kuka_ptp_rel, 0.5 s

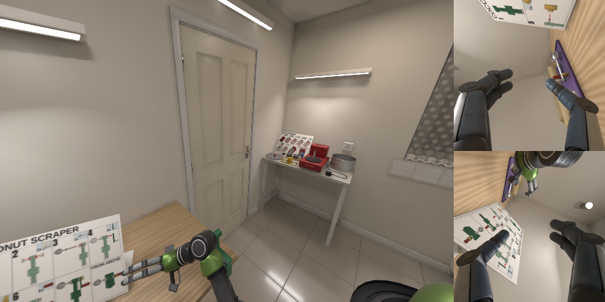R joints -13 15 116 43 -90 -75, 523 95 1064, 0 100 1, -49 -1 87, 66, tips 0 -42 145, 12 41 147, -12 41 147. L joints -4 -10 133 -55 -100 29, 461 406 1006, 53 85 4, -30 23 -92, 53, tips 0 36 145, 12 -35 146, -12 -35 146. Torso joints 543. Base. Head -25 20. Camera 120 -42 1591, 85 -40 -34, -42 -91 0

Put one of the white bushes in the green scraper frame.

L: GRIP(53.6)
SET_base({forward 32.5, left -34.0, turn_left -2.52})
